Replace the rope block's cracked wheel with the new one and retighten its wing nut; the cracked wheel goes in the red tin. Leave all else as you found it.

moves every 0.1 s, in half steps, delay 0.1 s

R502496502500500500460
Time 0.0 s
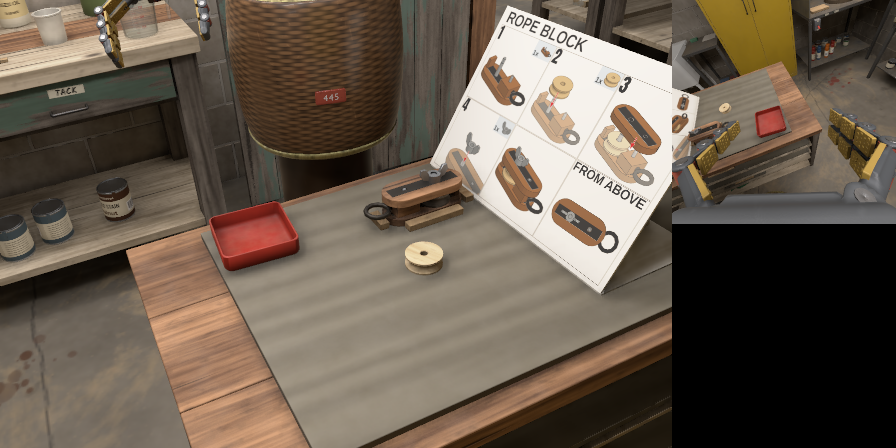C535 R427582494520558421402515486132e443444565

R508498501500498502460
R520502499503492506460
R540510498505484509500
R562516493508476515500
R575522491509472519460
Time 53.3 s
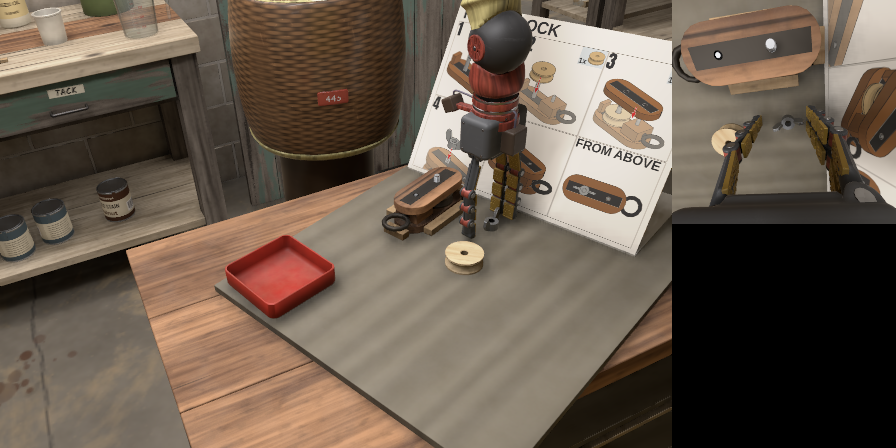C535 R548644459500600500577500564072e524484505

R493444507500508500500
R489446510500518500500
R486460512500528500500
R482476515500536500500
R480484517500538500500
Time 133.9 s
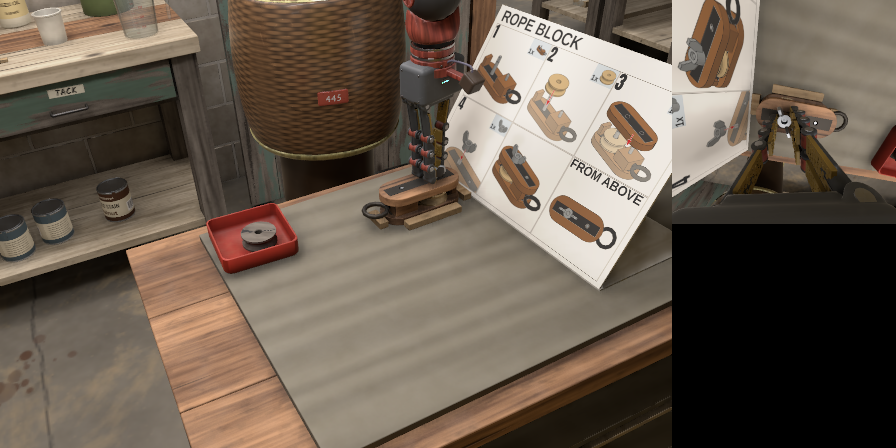C535 R529631479500600500421500438020e511468519

hold
R494496501500498500540
R494498501500496500540
R496498501498494500540
R496498501498494502540
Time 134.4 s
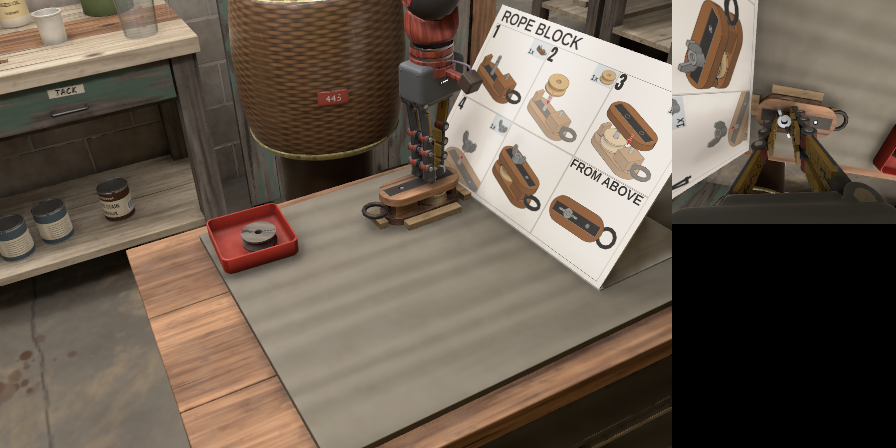C535 R529631479501600500422501438020e511468519

R496498501498494502540
R496496503500486500538
R499496504500450500500
R498496502500412500500
R498496502498390500500
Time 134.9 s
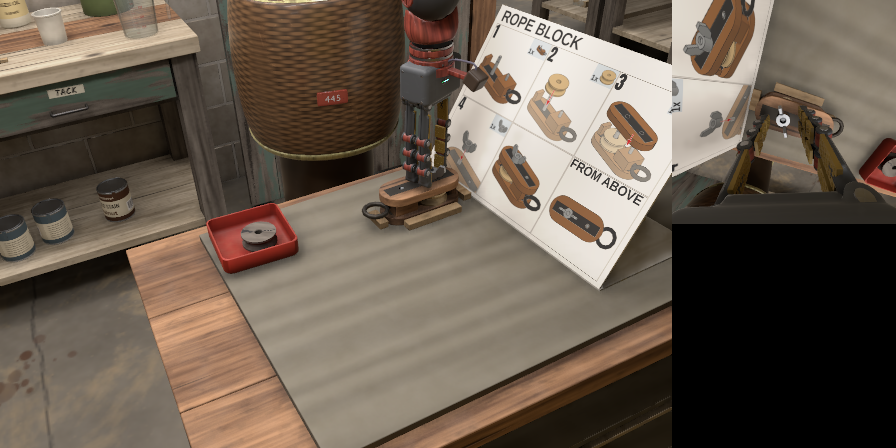C535 R528631479500600500446500416056e511468519

R498496502498384500500
R498496502498384502500
R498498500500384502500
R496498501500384502500
R496498501500384500500
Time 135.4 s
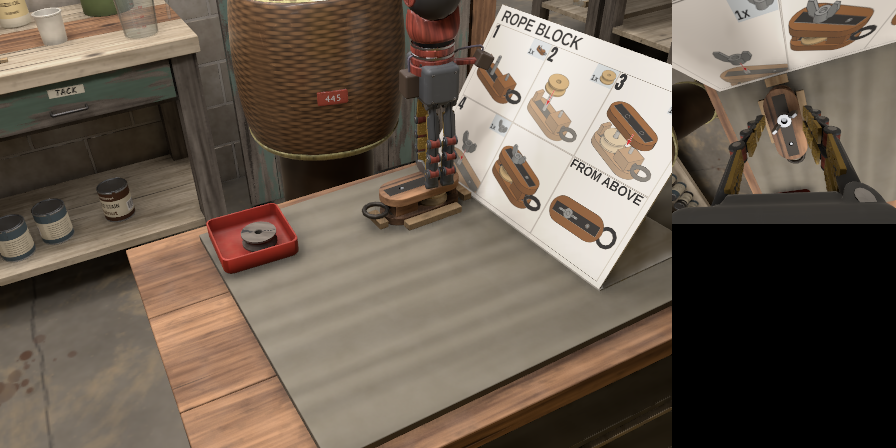C535 R529632479500600500544500410061e511468519

R496496503500384500500
R498496502500386500500
R498496502498386500500
R498498502498384500500
R496498503500384502500
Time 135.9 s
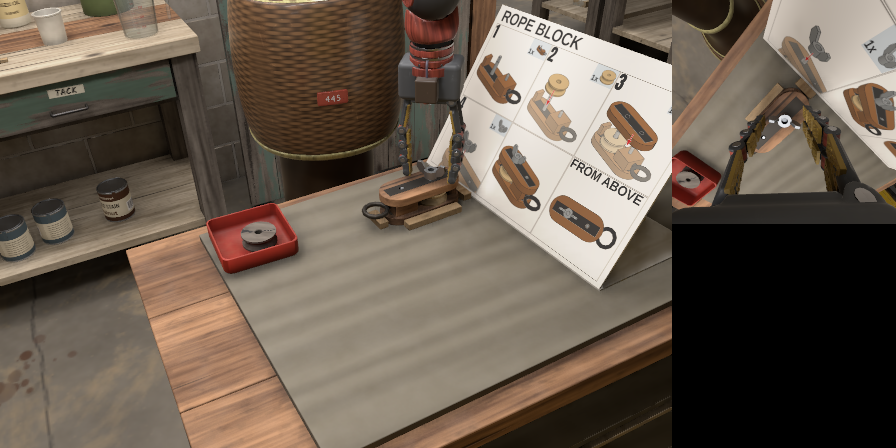C535 R529631479500600500598499479061e511468519

R498496502500384502500
R498496500498384500500
R498496500498384500500
R496496503500384500500
R498496502500392502500
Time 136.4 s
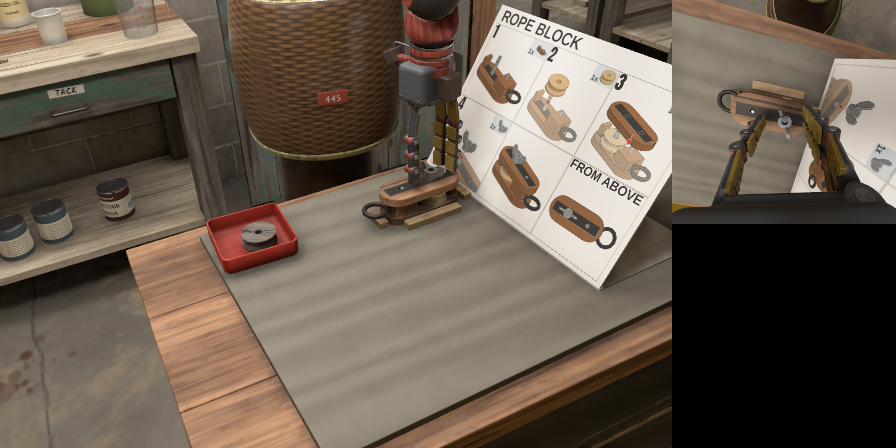C535 R529631479500600500561500580061e511468519

R498498502498430500500
R498498500498472500500
R498496502500496500500
R498496500
hold
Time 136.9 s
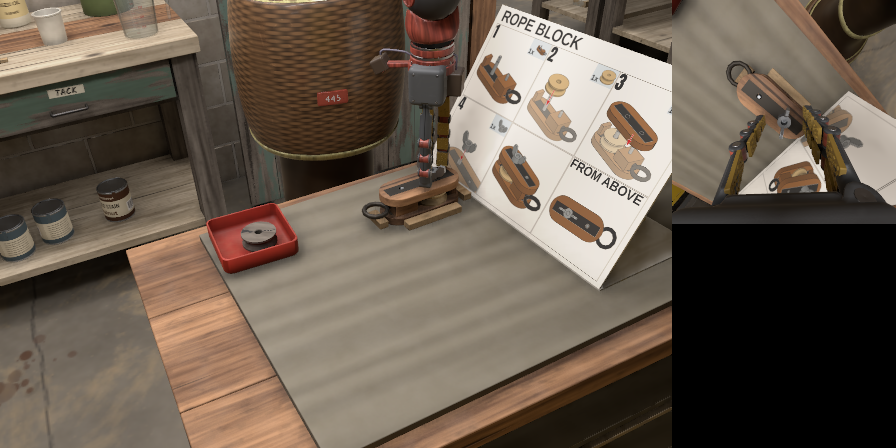C535 R529631479500600500533500594061e511468519

R496498503500500500460
R496496503500500500460
R498496502500500500460
hold
R498498502500500500460
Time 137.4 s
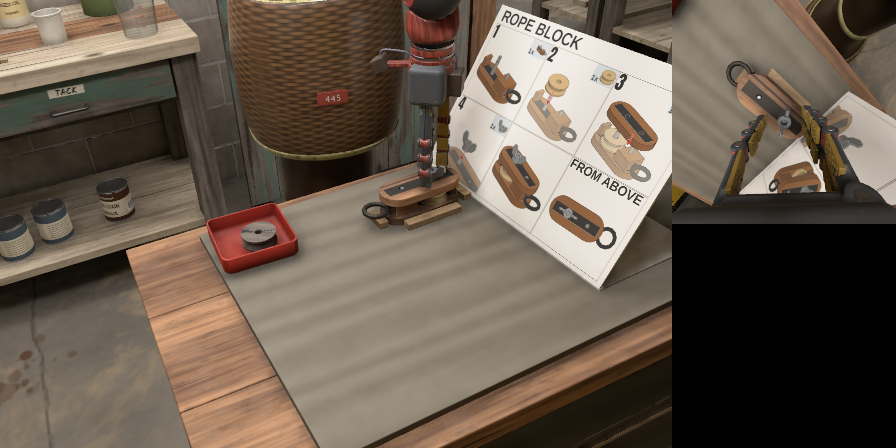C535 R529631479500600500533500594051e511468519

R496498503500500498460
R496496503500500498460
R498496500500500500466
R498496500
hold
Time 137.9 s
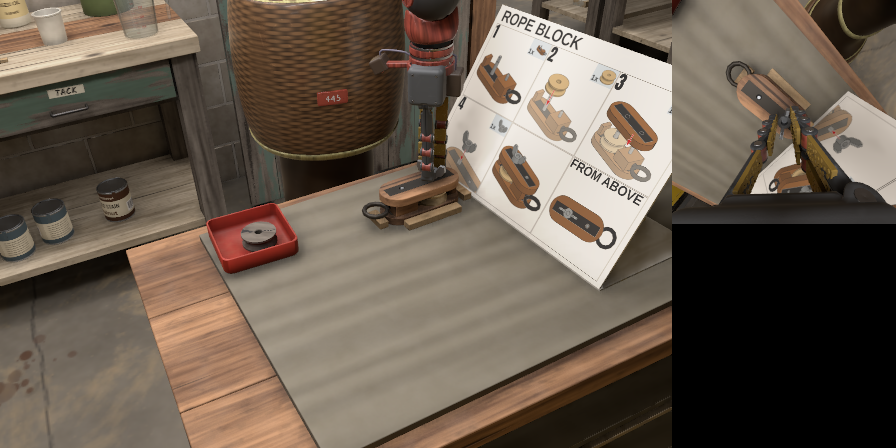C535 R528631479500600500533500594021e511468519

hold
hold
R498496502500526498500
R498496502500570498500
R498498502500602500500
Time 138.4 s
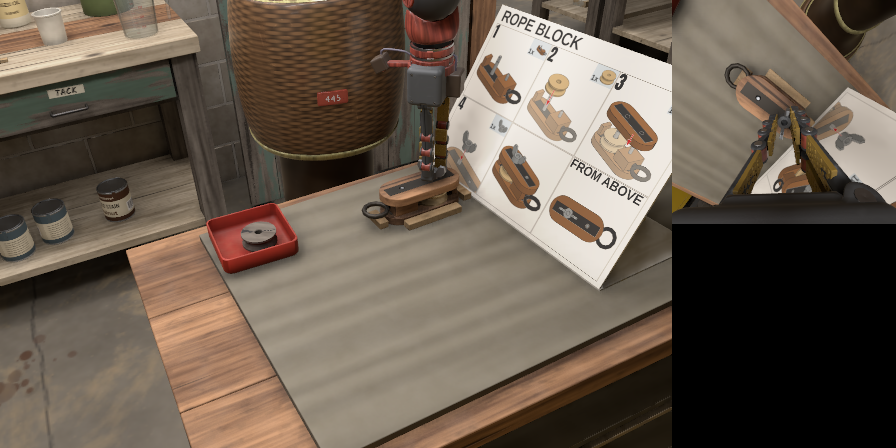C535 R529632479500600500544500590020e511468519

R498498502500614500500
R496498503500618498500
R496498503500618498500
R496498501500618498500
R496498501502618498500
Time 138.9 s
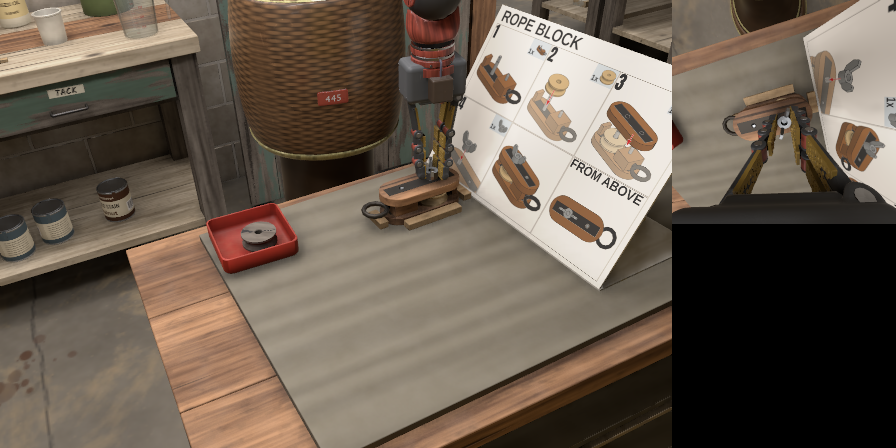C535 R529632479500600500600500501020e511468519

R496498501500618498500
R494498501500618498500
R494498501500618500500
R494498501500618500500
R494498501500618500500
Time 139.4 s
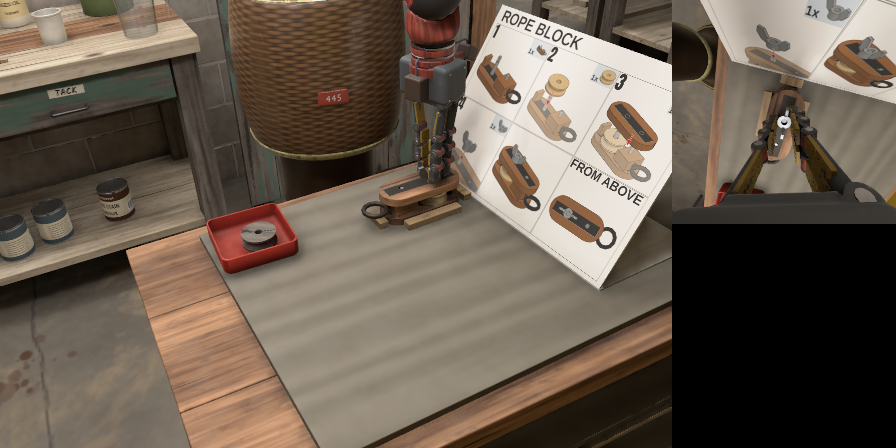C535 R529631479500600500560500420020e511468519

R494498503500616500500
R494498503500616500500
R494498503500618500500
R494498503500618500500
R492498503500618500500
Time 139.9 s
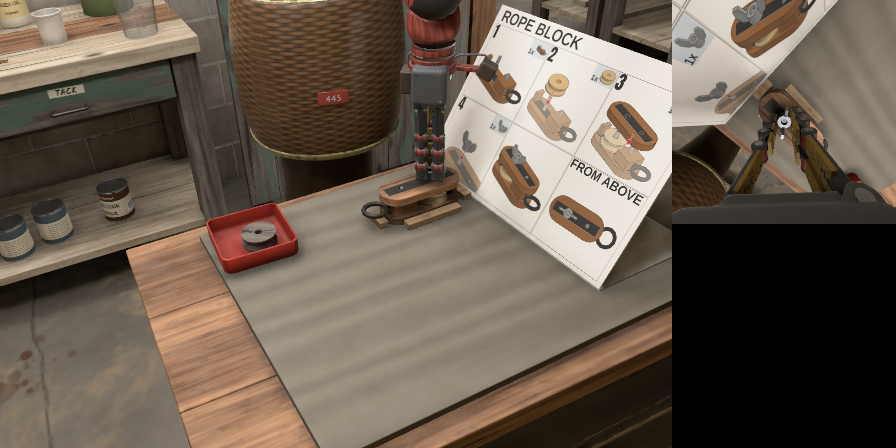C535 R529631478500600500454500411020e511468519

R492500503500592500500
R494500503500550500500
hold
hold
hold
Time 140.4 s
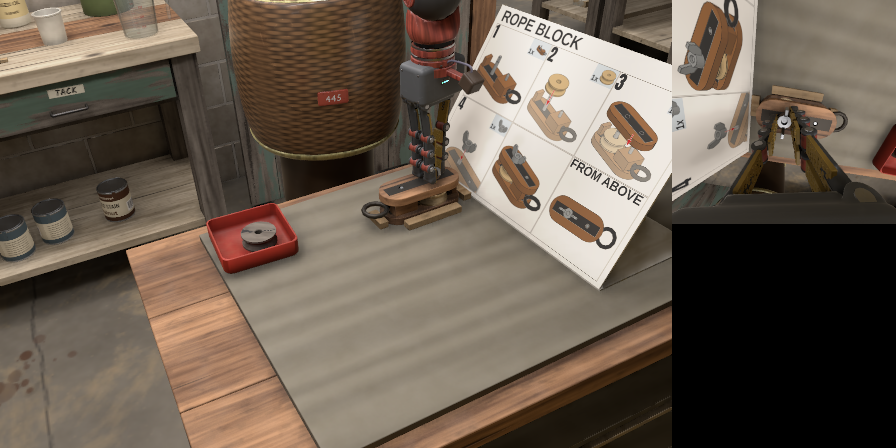C535 R529632478500600500421500439020e511468519

R494498503500498500540
R494498503500496500540
R494498503500494500540
R494498503500494502540
R496498503500494500500
R501498504500488500500
R501498504500452500500
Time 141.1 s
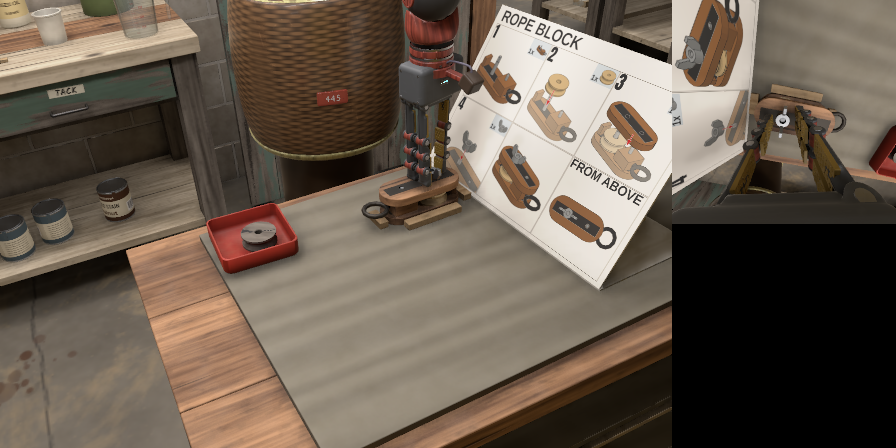C535 R528632479500600500424500436045e511468519

R500496502498414500500
R498496500498392500500
R496496503500386502500
R496496503500386502500
R498496500500388500500
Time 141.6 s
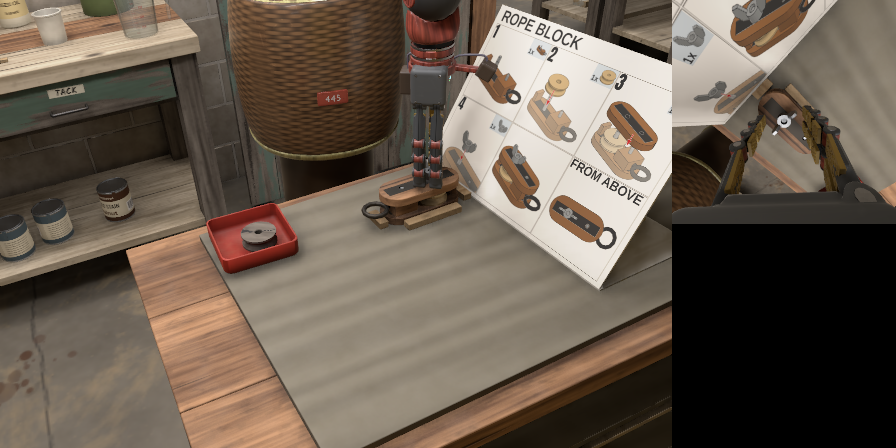C535 R529632479500600500493500400060e512468519

R498496500500388500500
R498498502498388500500
R498498502498386500500
R498496502500386500500
R498496500500388502500
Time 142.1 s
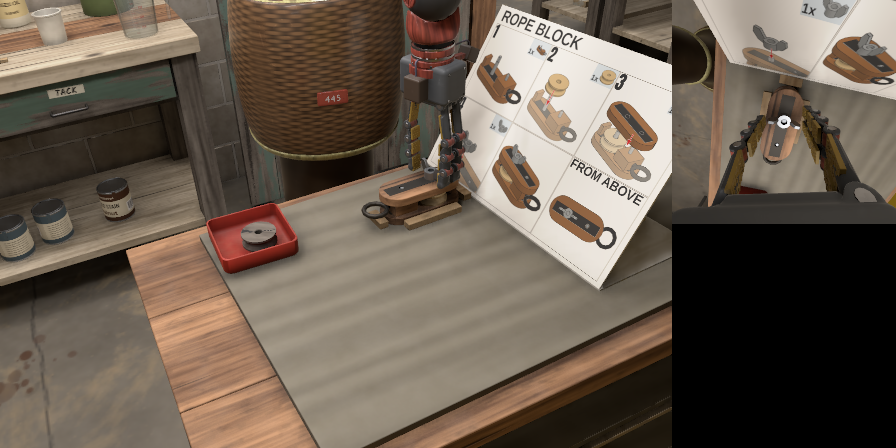C535 R529632479500600500580500440060e511468519

R496498501500388502500
R496498503498386500500
R498496502498386500500
R498496502500388500500
R498496502500394502500
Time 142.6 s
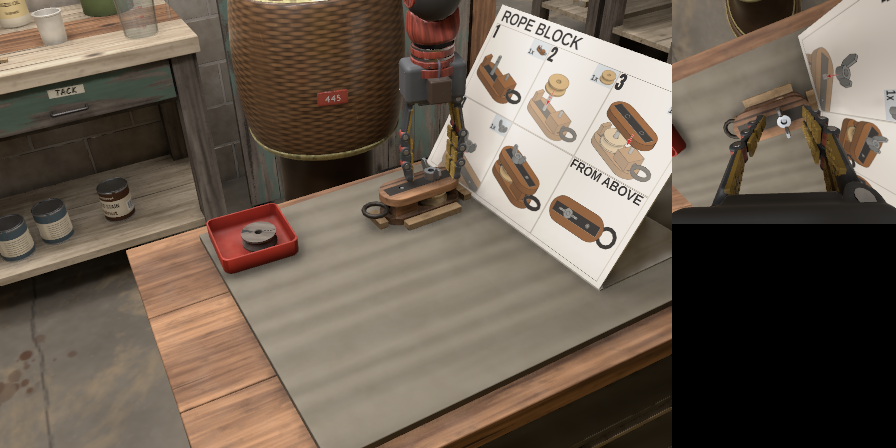C535 R529632479500600500594500534060e511468519

R496496501500432500500
R498498500500472500500
hold
R498496502
hold
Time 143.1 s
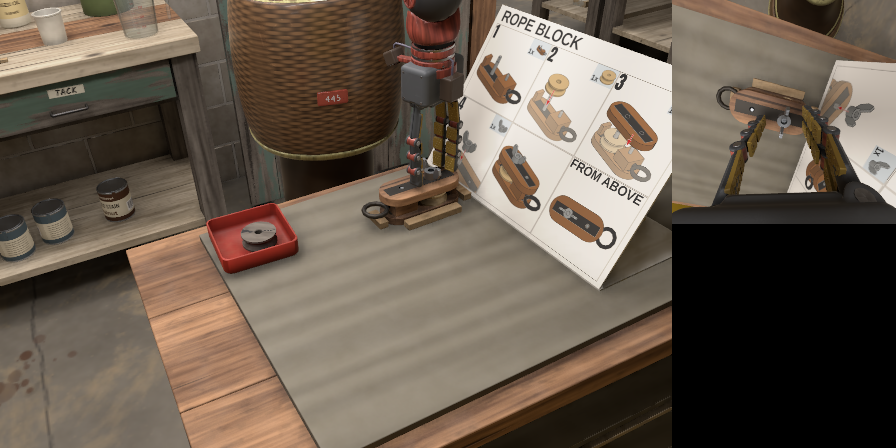C535 R529632479500600500573500569060e511468519

R496496503498500500460
R498498502498500500460
R498498502500500500460
hold
R496496501500500498460
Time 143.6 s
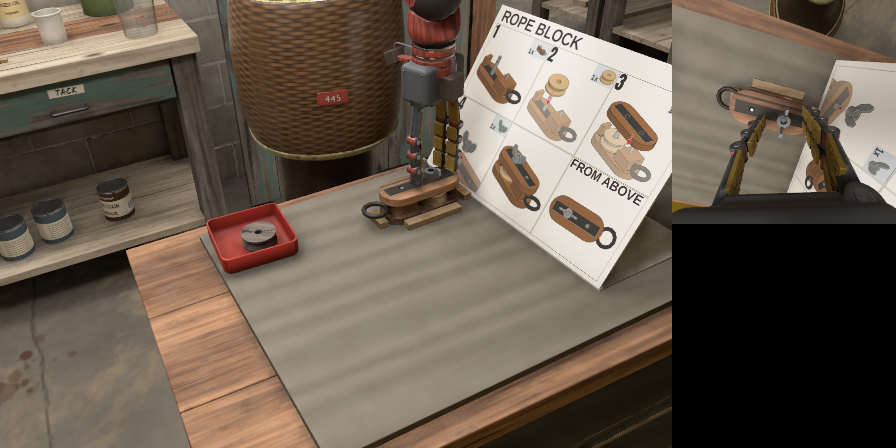C535 R529632479500600500573500568056e512468519

R496496501500500498460
R496496503500500500460
R498496502500500500463
hold
hold
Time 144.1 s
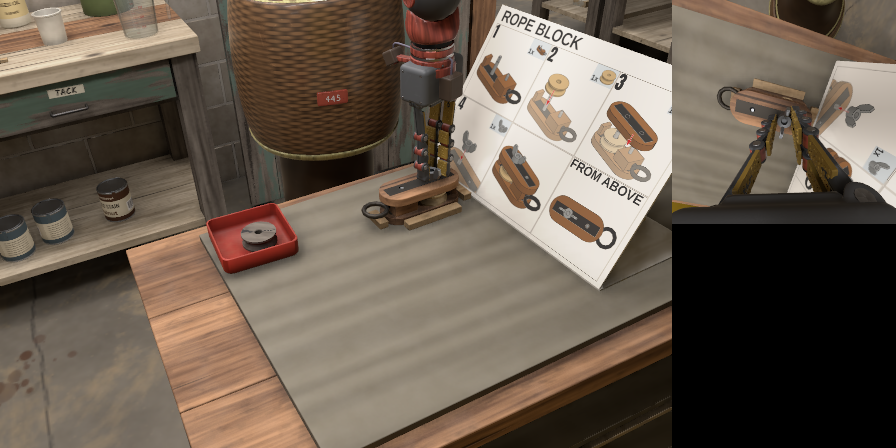C535 R529632479500600500573500568020e511468519

hold
hold
R498498502500524500500
R498498502500568500500
R498498502500602498500
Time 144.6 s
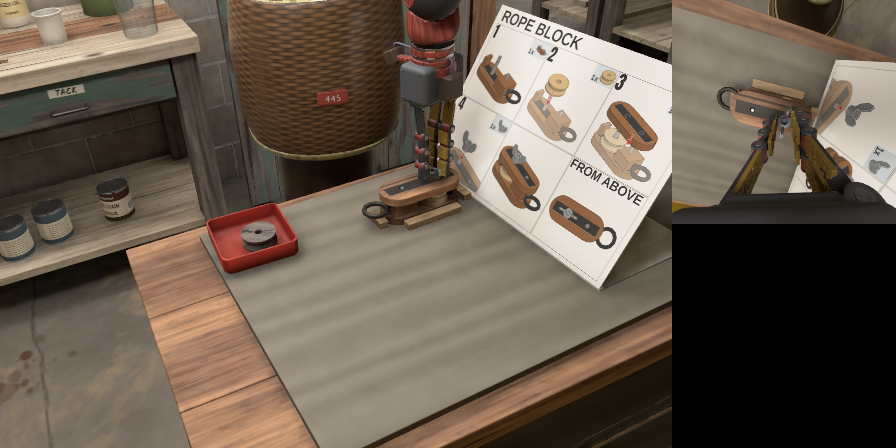C535 R529632479500600500580500560020e511468519

R498498502500614498500
R498498500502614498500
R498498502502616498500
R498498502500616498500
R496498503500616498500
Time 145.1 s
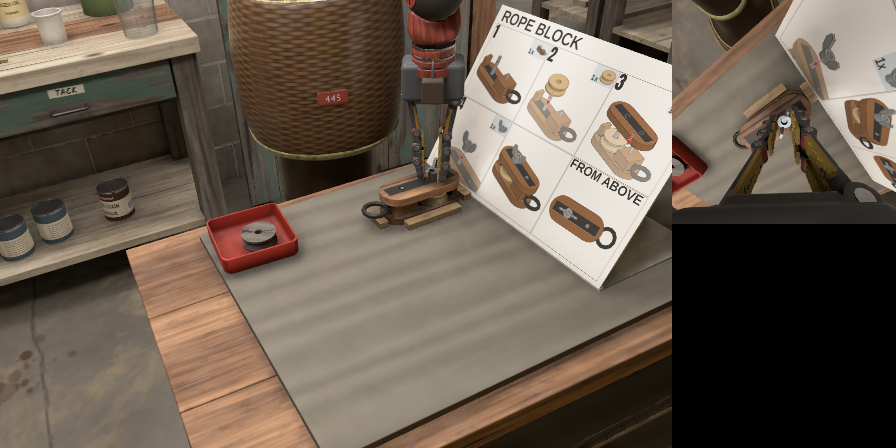C535 R529632479500600500594500466020e512468519

R496498503500614498500
R496498503500616498500
R496498503500616498500
R496498503500616498500
R496498503500614498500
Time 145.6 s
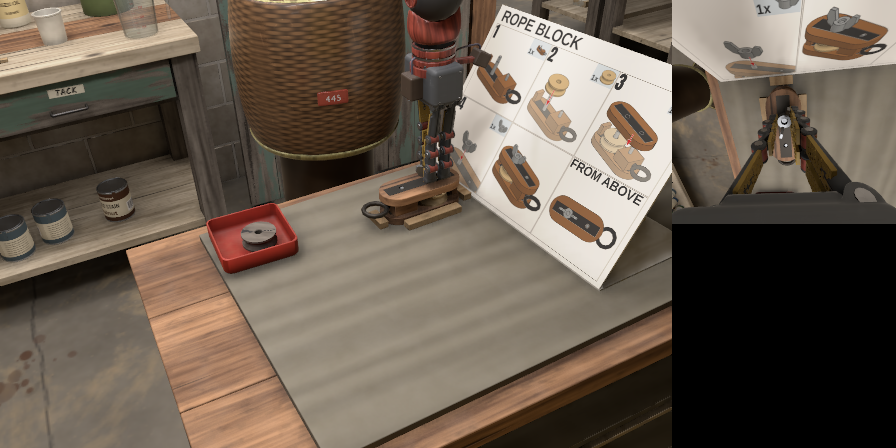C535 R529632479500600500521500402020e511468519

R496498503500614498500
R496498503500616500500
R496498503500616500500
R496498503500592500500
R496498503500548500500
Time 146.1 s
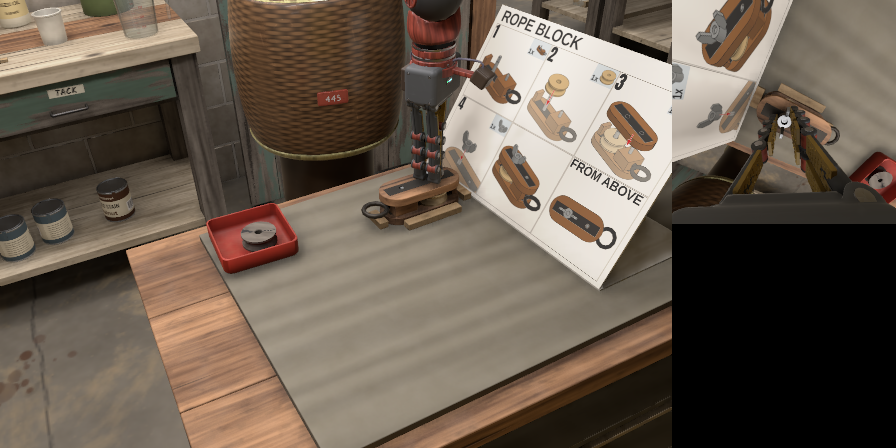C535 R529632478500600500429500430020e512468519

hold
hold
R494498503500498500540
R494498503500496500540
R496498503500496500540
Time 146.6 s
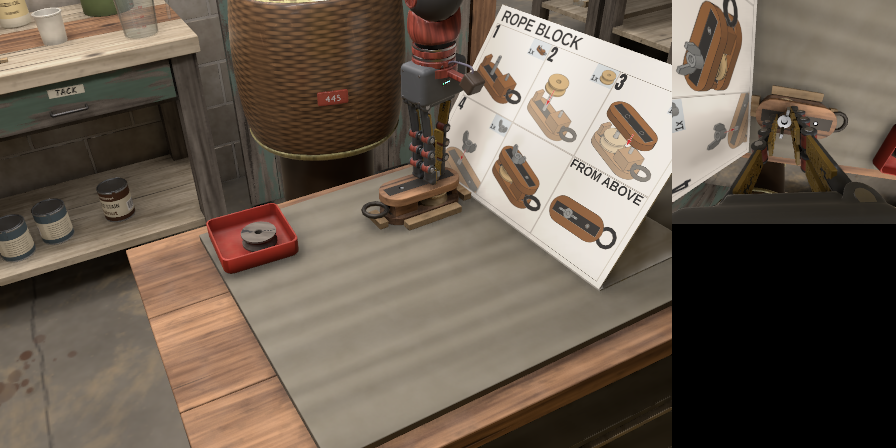C535 R529632478500600500421500439020e511468519

R496498503500496500540
R496496503500494500540
R498496502500486500500
R500496502500450500500
R498498502498412500500
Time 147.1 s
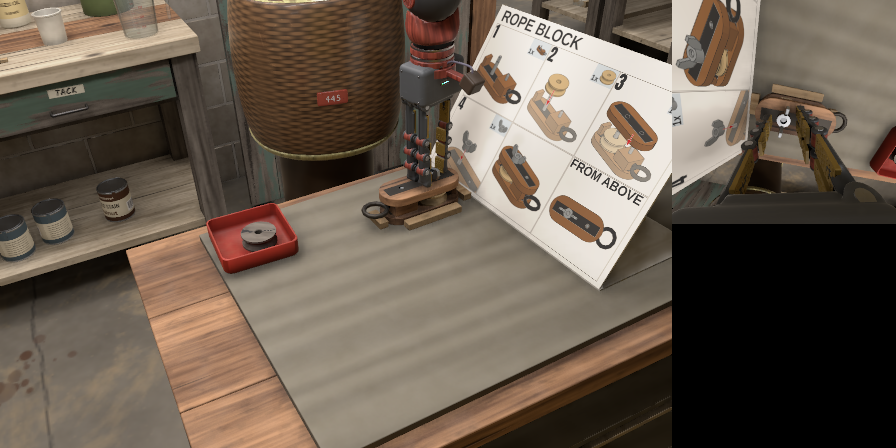C535 R529632479500600500424500435044e511468519

R498496500498388500500
R496496503500384500500
R498496500500384500500
R496498503500384502500
R498498502498384502500
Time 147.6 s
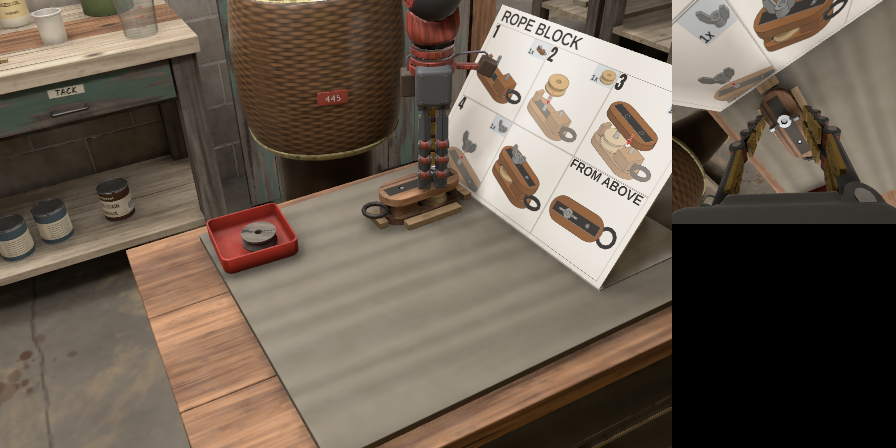C535 R529632479500600500514500401061e511468519

R498496502498384500500
R498496500500384500500
R496496501500384500500
R496498501500384502500
R498496502498384502500
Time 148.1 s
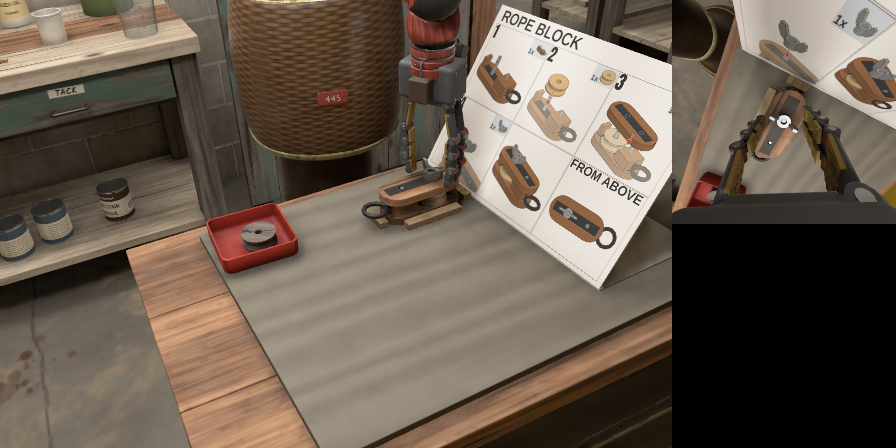C535 R529632479500600500587500452061e511468519

R498496502498384500500
R498496502500384500500
R496498503500384502500
R498498500500384502500
R498498502500384500500
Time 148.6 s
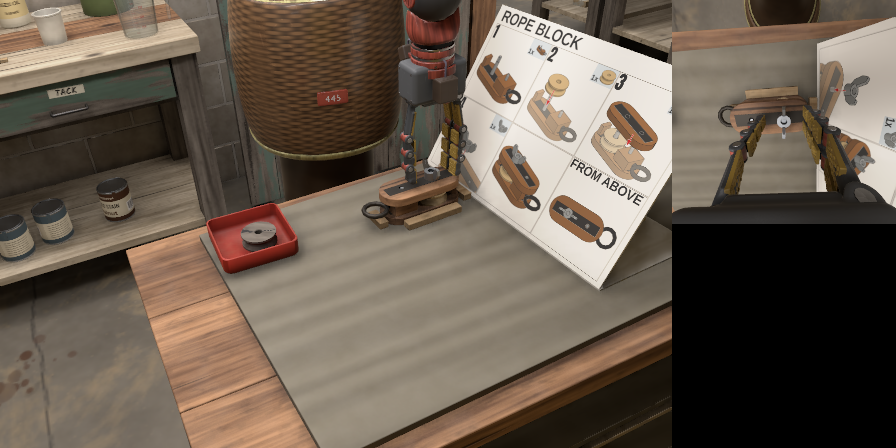C535 R529632479500600500581500558061e512468519

R498496500498384500500
R496496503498384500500
R498496502498384500500
R498496502500384500500
R498496500500384502500
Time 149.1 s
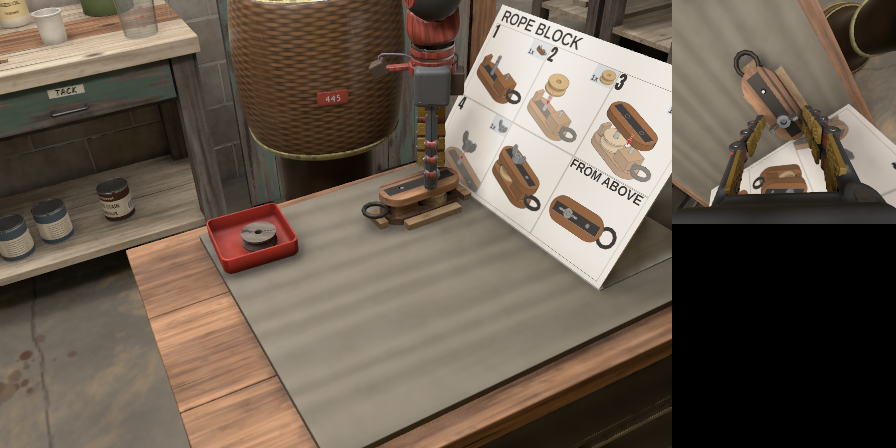C535 R529632479500600500493500600061e511468519

R498498500498384502500
R498498502498384500500
R497496505500384500500
R496496503500384500500
R498496500500384500500
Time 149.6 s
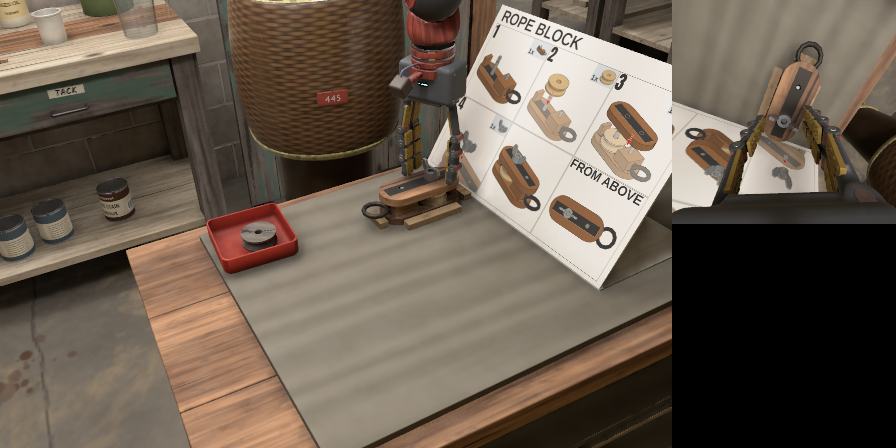C535 R529632479500600500411500546061e511468519

R498498500498392500500
R498496502498430500500
R499496504500470500500
R498496502
hold
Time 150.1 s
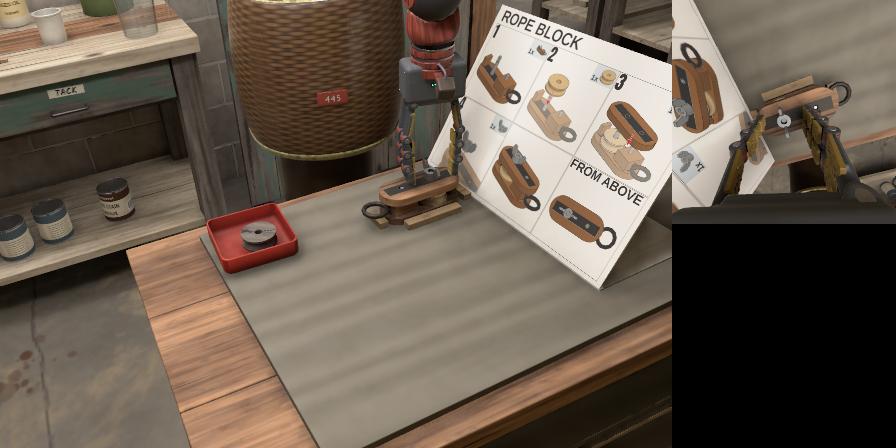C535 R529632479500600500401500485061e511468519

hold
hold
R498496502500502500460
R498496502500500500460
R498496500500500500460
hold
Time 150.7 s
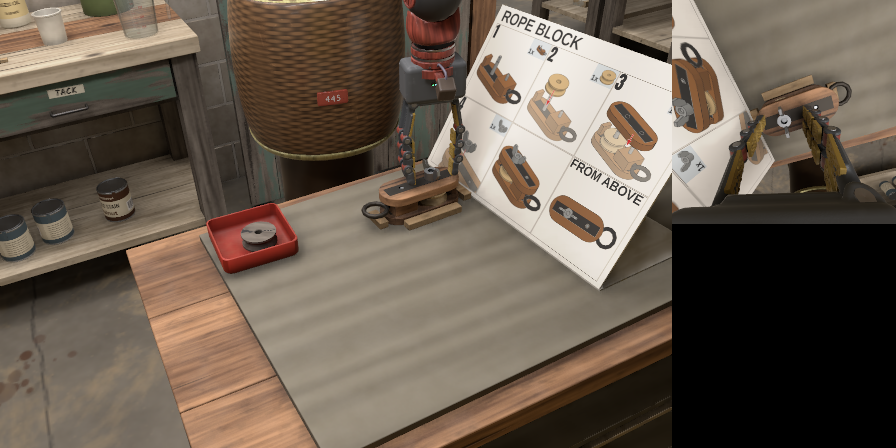C535 R529632479500600500401500485060e511468519

R496498503500500500460
R496498503500500500460
R498498502498500500460
R498496500498500500467
R498496502500500500500
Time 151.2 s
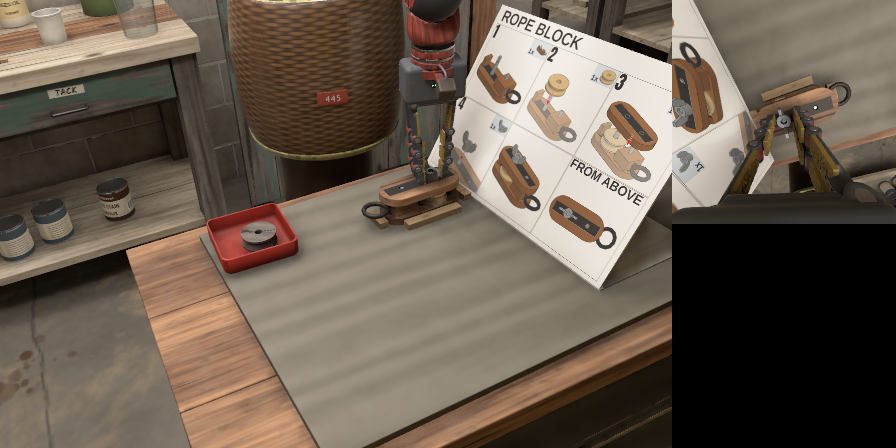C535 R529632479500600500401500486021e512468519

hold
hold
hold
R496496503500508500500
R496496503500546498500
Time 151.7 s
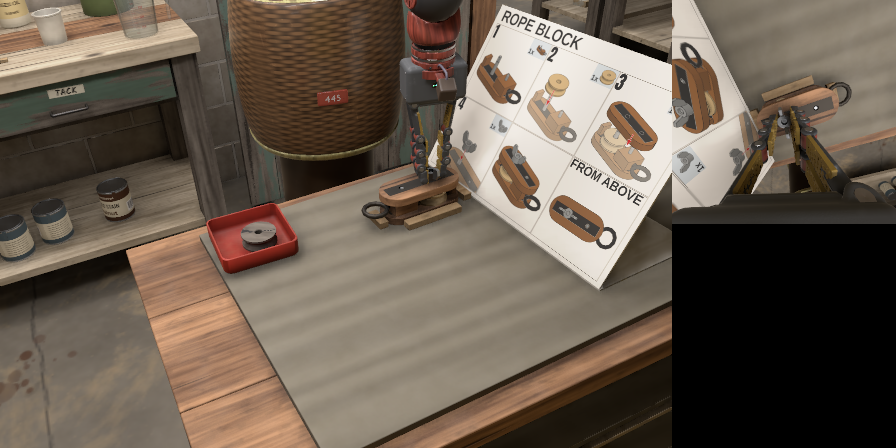C535 R529632479500600500401500486020e512468519

R496496503500588498500
R496496503500612498500
R498496502502616500500
R498498502502618500500
R498498502502618498500
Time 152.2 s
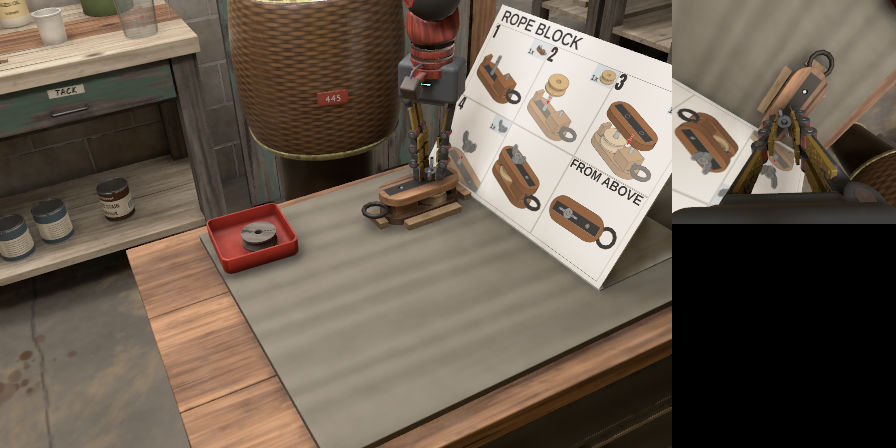C535 R529632479500600500416500554020e511468519

R498496502500618498500
R498496502500618498500
R498496502500618498500
R498496502500618498500
R498496500500618498500
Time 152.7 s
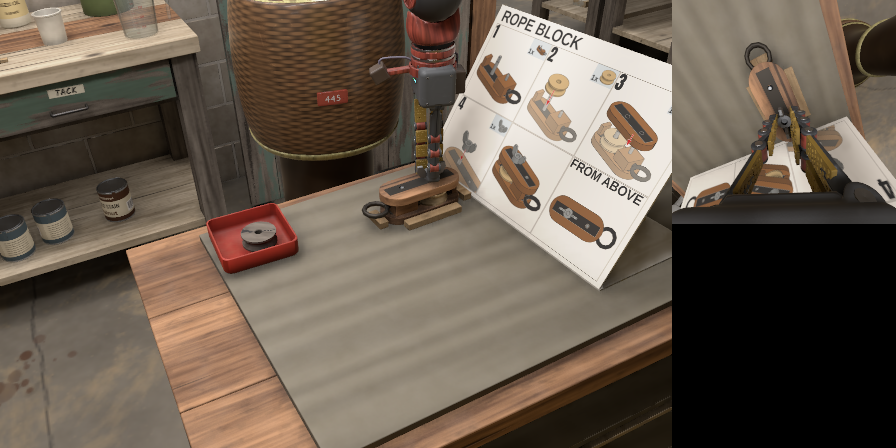C535 R529632479500600500503500600020e512468519

R498496500502618498500
R498496500502618498500
R496496503500616498500
R496496503500616498500
R498496502500618498500
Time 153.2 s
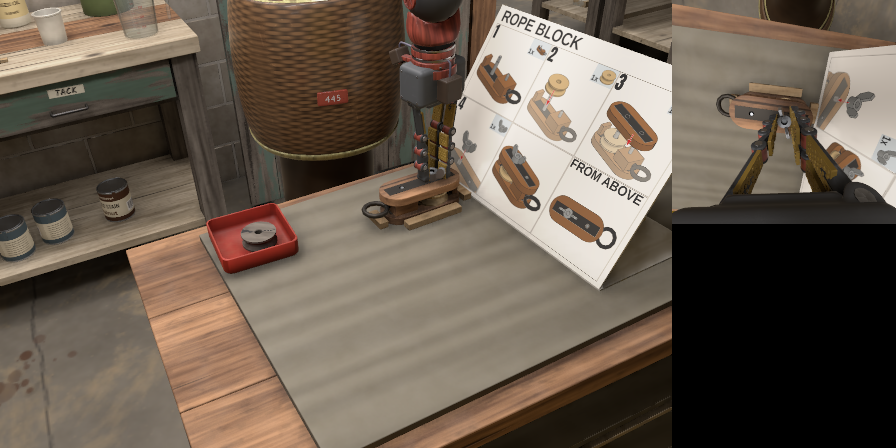C535 R529632479500600500592500540020e512468519

R498496502502618498500
R498496502500618498500
R498496502500618498500
R498496502500618498500
R496496501502618498500
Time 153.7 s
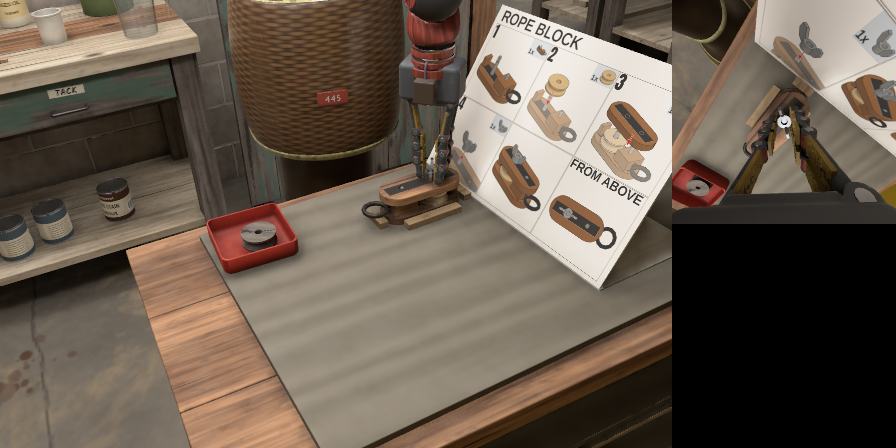C535 R529632479500600500587500450020e512468519

R496496501500618498500
R496496503500618498500
R498498502500616500500
R498498502500616500500
R496498503500618500500
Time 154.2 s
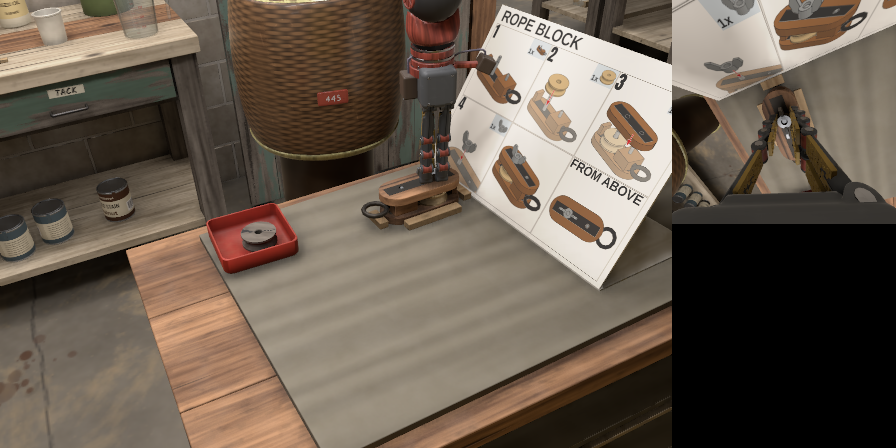C535 R529632479500600500492500400020e512468518

R496496503500618498500
R496496503500610498500
R496496503500572500500
R496496503500530500500
hold
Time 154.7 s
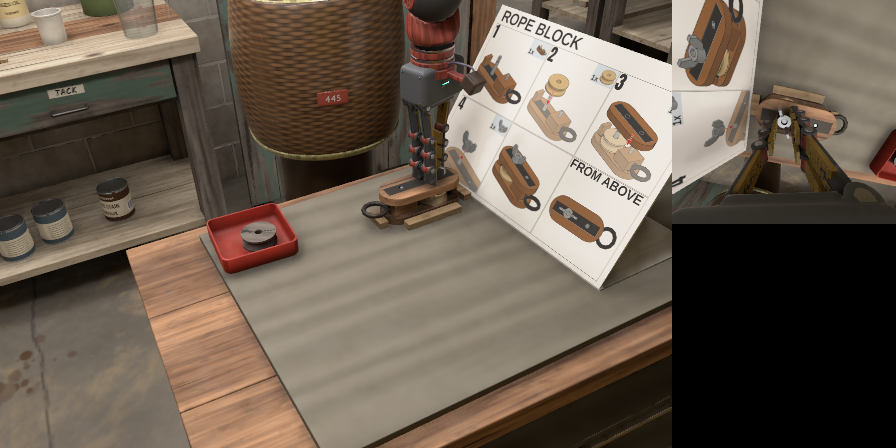C535 R529632479500600500421500439020e512468518

hold
R496496503500498500540
R496496503500498500540
R498496500500496500540
R498498500500496500540
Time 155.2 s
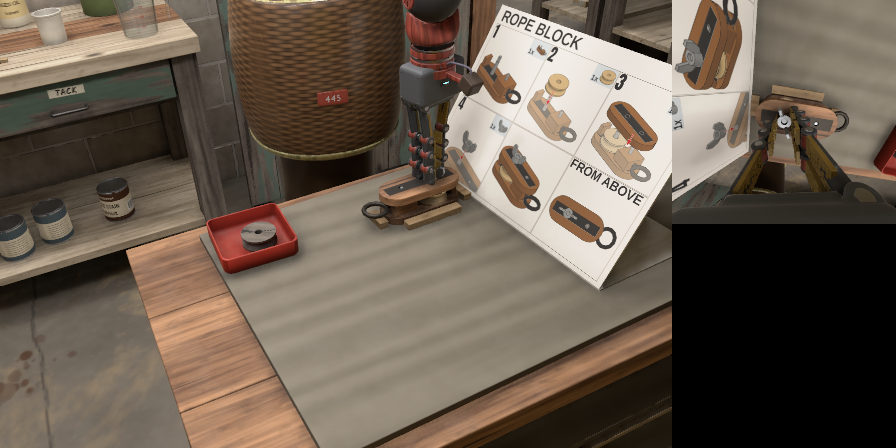C535 R529632479501600500421501438020e511468518

R498496500498496500540
R496496503498488500538
R498496502500452500500
R498498502500412502500
R498498500500390502500
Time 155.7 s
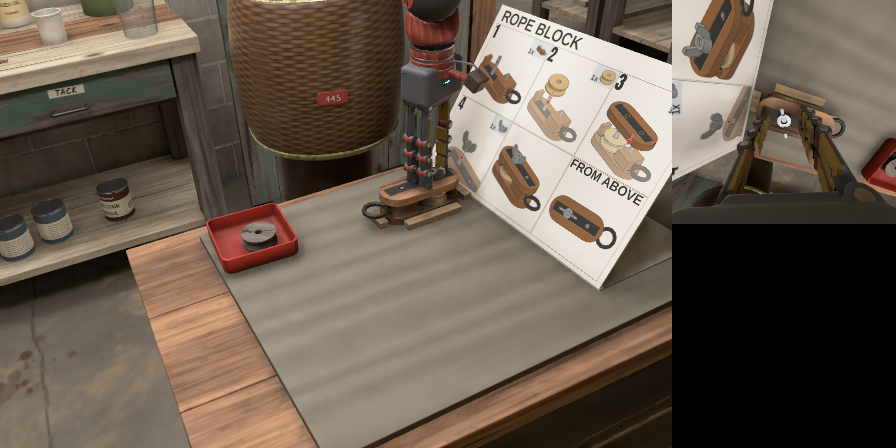C535 R529632479500600500445500416056e512468518

R498496502498386500500
R498496502500386500500
R496496503500386500500
R496498503500386500500
R496498501498386500500
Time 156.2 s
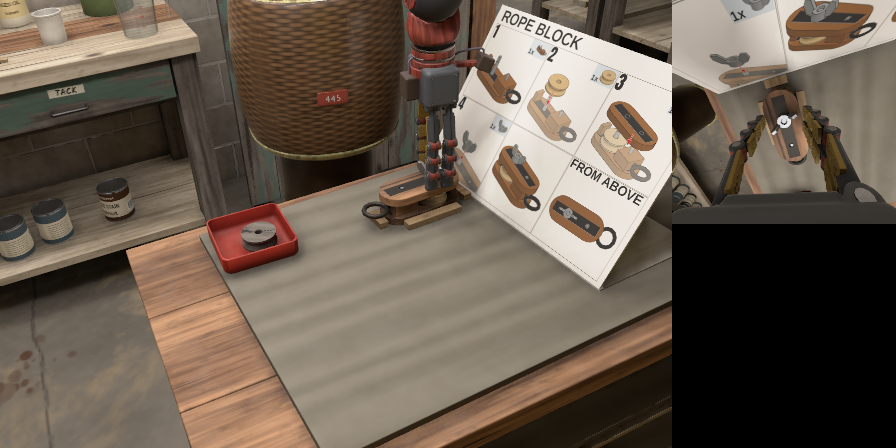C535 R529632479500600500541500409061e512468518

R498496500498386500500
R498496502500386502500
R498496502500386502500
R498498502500386500500
R498496500498386500500
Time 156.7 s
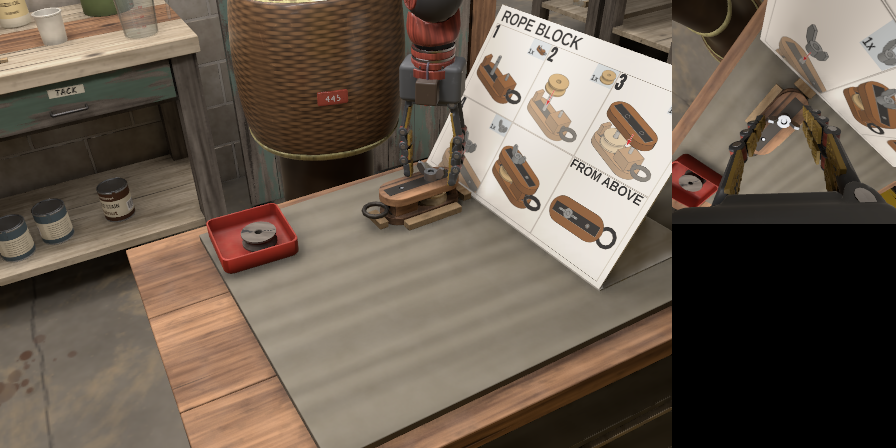C535 R529632479500600500597500476061e512468519

R496496503498386500500
R496496503498386502500
R498498502500386502500
R498498500500386500500
R498498500500394500500
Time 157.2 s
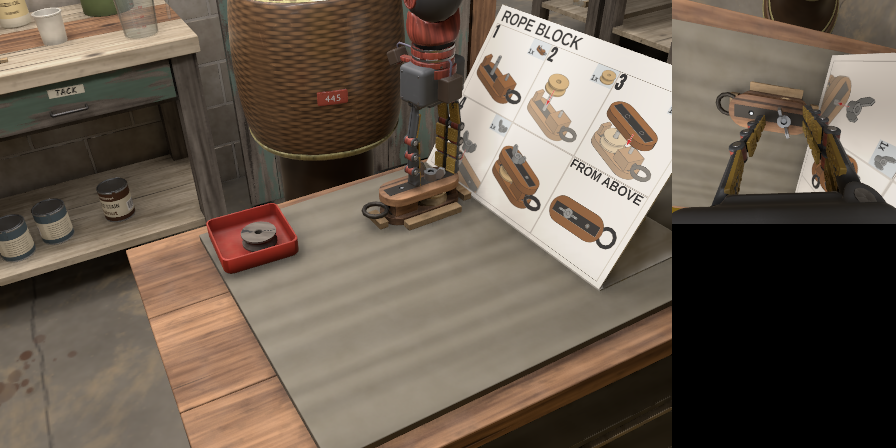C535 R529632479500600500565500576061e512468518

R496496503498432500500
R498496502498472500500
hold
hold
hold
hold
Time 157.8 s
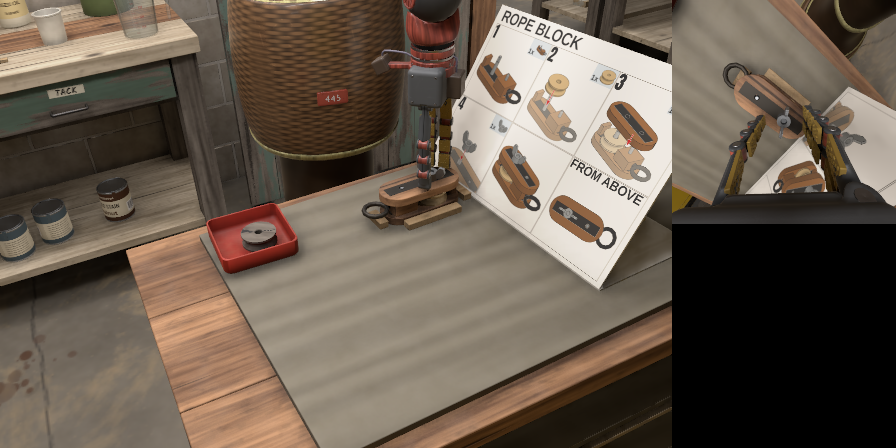C535 R529632479500600499539500592061e512468519

R498496502500500500460
R498496502500500500460
R498496502500500500460
hold
R496498501500500500460
R496498501500500500460
